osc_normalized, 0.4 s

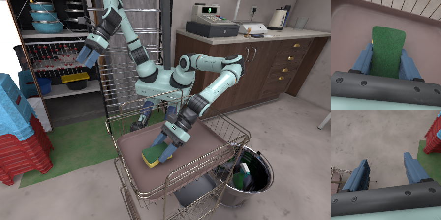R 381 -195 910, 65 -29 -71, -41 -91 0, 70. L 542 211 684, 60 -44 -67, -59 -81 0, 50. Camera 903 351 1133, -79 -26 -56, -34 94 4

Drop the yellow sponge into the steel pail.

[0.000, 0.000, 0.000, 0.000, 0.000, 0.000, -0.49, 0.000, 0.000, 0.000, 0.000, 0.000, 0.000, 0.26]
